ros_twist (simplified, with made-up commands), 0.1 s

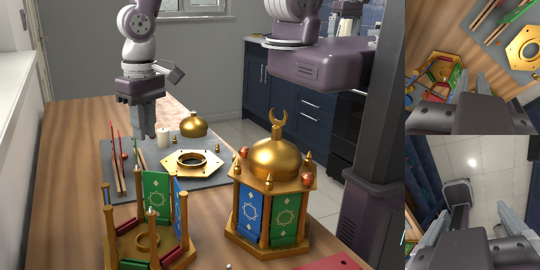R 329 -247 328, 0 0 -100, 0 -100 0, 94. L 51 555 196, -1 0 -100, 47 -88 -1, 18. Base. Camera -602 691 464, 85 -36 -39, -39 -92 0

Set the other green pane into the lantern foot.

right_twist: {linear: {x: 0.000, y: 0.000, z: 0.000}, angular: {x: 0.00, y: 0.00, z: 0.00}}
right_gripper: {position: 0.094}
left_twist: {linear: {x: 0.228, y: -0.012, z: -0.020}, angular: {x: -0.03, y: 0.00, z: -0.97}}
left_gripper: {position: 0.018}
cmd_vel: {linear: {x: 0.000, y: 0.000}, angular: {z: 0.00}}
